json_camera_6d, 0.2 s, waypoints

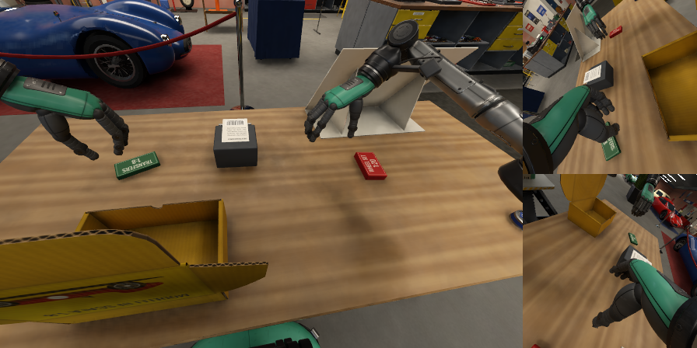R 181 -101 480, -6 76 65, -97 10 -21, 96, tips 15 -9 124, 21 103 125, 4 102 125, -13 103 122, -28 101 104. L -302 -45 361, -4 67 74, -88 32 -34, 25, tips 15 -27 124, 21 -67 125, 4 -67 125, -12 -67 122, -28 -70 109. Base. Head -9 35. Camera 1193, 4 -65 -76
{"right": {"position": [0.181, -0.101, 0.480], "rotation": [0.223, 0.646, -0.730, -0.973, 0.103, -0.205], "gripper": 0.096, "thumb": [0.015, -0.009, 0.124], "index": [0.021, 0.103, 0.125], "middle": [0.004, 0.102, 0.125], "ring": [-0.013, 0.103, 0.122], "little": [-0.028, 0.101, 0.104]}, "left": {"position": [-0.302, -0.045, 0.361], "rotation": [0.470, 0.671, -0.573, -0.881, 0.324, -0.343], "gripper": 0.025, "thumb": [0.015, -0.027, 0.124], "index": [0.021, -0.067, 0.125], "middle": [0.004, -0.067, 0.125], "ring": [-0.012, -0.067, 0.122], "little": [-0.028, -0.070, 0.109]}, "base": [0.000, 0.000, 0.000], "head": [-0.150, 0.619]}

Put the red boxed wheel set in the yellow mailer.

{"right": {"position": [0.233, -0.094, 0.489], "rotation": [0.173, 0.649, -0.741, -0.984, 0.078, -0.161], "gripper": 0.096, "thumb": [0.015, -0.009, 0.124], "index": [0.021, 0.103, 0.126], "middle": [0.004, 0.102, 0.125], "ring": [-0.012, 0.103, 0.121], "little": [-0.028, 0.102, 0.103]}, "left": {"position": [-0.302, -0.045, 0.361], "rotation": [0.470, 0.672, -0.573, -0.881, 0.324, -0.344], "gripper": 0.026, "thumb": [0.015, -0.026, 0.124], "index": [0.020, -0.067, 0.125], "middle": [0.004, -0.068, 0.126], "ring": [-0.012, -0.067, 0.122], "little": [-0.028, -0.069, 0.109]}, "base": [0.000, 0.000, 0.000], "head": [-0.150, 0.619]}
